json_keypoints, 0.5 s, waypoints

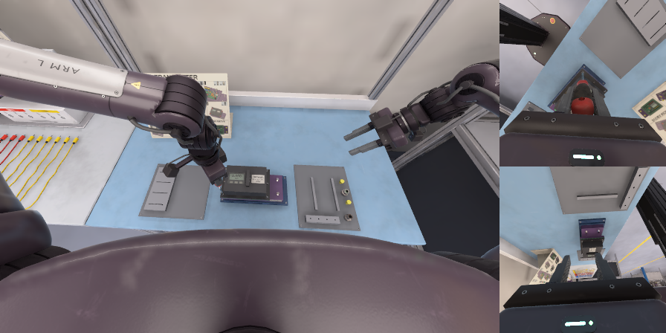R 445 -326 263, 0 67 -75, -100 0 1, 48. L 348 106 225, 1 0 -100, 84 55 0, 33. Base. Head 0 60. Camera 120 -2 692, 49 0 -87, 0 -100 0
{"right": {"points": [445.7, -406.3, 352.5, 479.2, -326.4, 262.9, 411.7, -326.1, 263.3]}, "left": {"points": [347.2, 105.7, 344.9, 370.0, 120.1, 225.0, 325.7, 91.3, 224.8]}, "base": [0.0, 0.0, 0.000], "head": [0.001, 1.051]}

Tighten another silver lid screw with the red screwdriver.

{"right": {"points": [447.2, -406.1, 352.1, 480.6, -326.2, 262.4, 413.1, -326.0, 262.9]}, "left": {"points": [348.3, 104.8, 341.4, 357.1, 99.4, 221.4, 340.7, 110.9, 221.4]}}
